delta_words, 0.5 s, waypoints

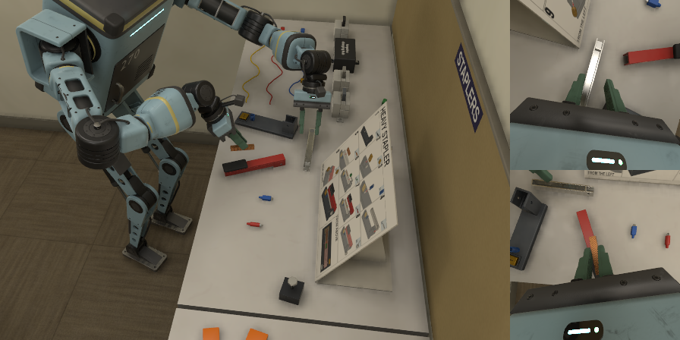R -37 973 1052, 56 83 -2, 14 -12 -98, 12. L 168 1011 1152, -6 88 -47, -99 -1 10, 36. Base. Camera 1087, 0 72 70, 100 0 0

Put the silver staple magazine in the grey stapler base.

R right 0 tipaway 0 close 5 L right 6 down 60 near 10 cw 4 B500500500
